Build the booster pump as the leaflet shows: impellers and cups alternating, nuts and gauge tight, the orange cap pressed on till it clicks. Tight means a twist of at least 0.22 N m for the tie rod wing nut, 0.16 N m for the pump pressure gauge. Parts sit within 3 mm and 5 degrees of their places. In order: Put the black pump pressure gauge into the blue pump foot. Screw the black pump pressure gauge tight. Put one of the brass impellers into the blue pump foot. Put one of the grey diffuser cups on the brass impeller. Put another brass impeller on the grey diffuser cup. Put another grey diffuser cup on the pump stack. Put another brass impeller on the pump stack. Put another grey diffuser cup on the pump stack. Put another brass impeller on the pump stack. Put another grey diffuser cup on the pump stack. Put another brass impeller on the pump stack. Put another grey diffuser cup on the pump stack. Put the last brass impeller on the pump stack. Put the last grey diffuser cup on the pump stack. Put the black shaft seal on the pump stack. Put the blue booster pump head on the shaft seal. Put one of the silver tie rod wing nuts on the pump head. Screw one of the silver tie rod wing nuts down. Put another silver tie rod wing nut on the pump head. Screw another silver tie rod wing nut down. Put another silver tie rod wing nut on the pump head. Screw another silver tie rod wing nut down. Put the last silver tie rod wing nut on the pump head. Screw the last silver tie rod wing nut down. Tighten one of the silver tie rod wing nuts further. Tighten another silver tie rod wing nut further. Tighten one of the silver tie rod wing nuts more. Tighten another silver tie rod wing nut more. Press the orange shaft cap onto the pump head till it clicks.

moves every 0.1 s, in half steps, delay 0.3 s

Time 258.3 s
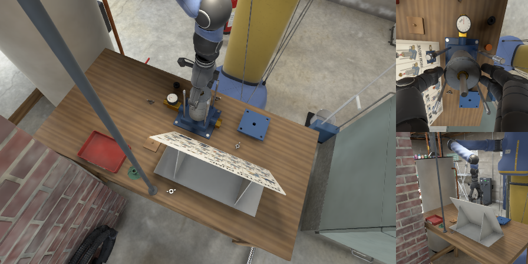C565 R511678369500600503540497592085t500445677i515553678m485553678e435546427

hold
R504492501t500507500i500494500m500493500
R503484503502500501500t500512497i500489497m500488497
R501464503t500512495i500488496m500488495
R501446503t500511490i500488488m500488488
R499430508500502500500t500505499i500493494m500496499
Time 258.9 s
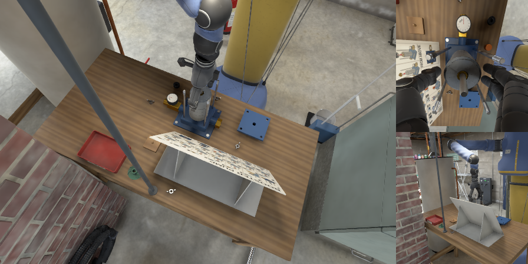C565 R511678369500600503540497592090t500443676i515556678m485555678e435545427

R494422517500504500500t500514501i500492502m500492502e490434522
R487438529500506500500t500526499i500485504m500484503e490424526
R481462540500510500500t500534493i500479501m500476498e478454535
R475502555502514501500i500483498m500483497e464500540
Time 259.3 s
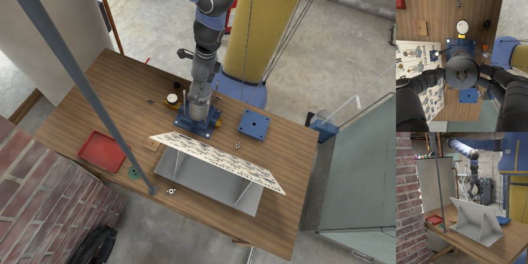C565 R511667370500600504540497591072t500450670i515545670m485545670e434539429

R473540567503516499500t500522492i500492496m500492496e451548546
R476550553500516500500t500504497m500499497e458560538
R486528525t500474505i500520501m500520501
Rt500479500i500511490m500511490
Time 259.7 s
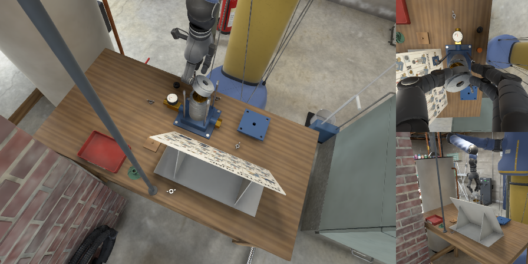C565 R506659377500600503547498588026t500476669i515526673m485525672e429529437

Rt500492491i500503489m500503490
Rt500505491i500500496m500500497
R504494501t500506498i500498502m500498501
R506482496500498500500t500495501i500499498m500499498
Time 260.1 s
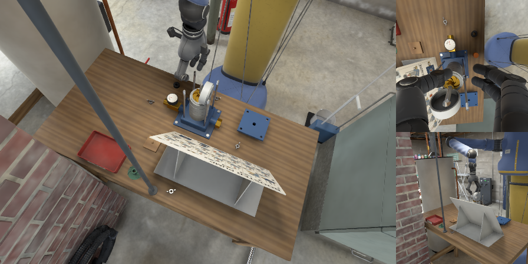C565 R502666384500600503554498584047t500464669i515534669m485534669e424536441

R507482494t500495498i500499496m500500496
R492524516499506502500t500499497m500500497
R477572545497516501500t500501498i500497498m500497498
R467594558497520501500t500508498i500491497m500491497e464566540
